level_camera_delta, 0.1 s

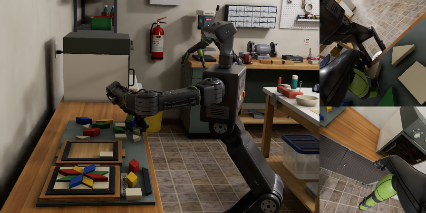R 207 355 2305, 1 100 0, -100 1 6, 96, tips 15 -12 123, 21 106 124, 4 106 125, -13 107 122, -28 104 102. L -85 599 1785, 0 100 -1, -100 0 8, 17, tips 17 -24 106, 17 -69 108, 6 -44 71, -10 -40 63, -21 -39 57. Base. Camera 615, 1 25 97, 100 -4 0

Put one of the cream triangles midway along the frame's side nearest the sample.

R500500500500500500500t500500500 L500496500500500500485t501496499i501505499m500500498r500500498l500500498 B500500500
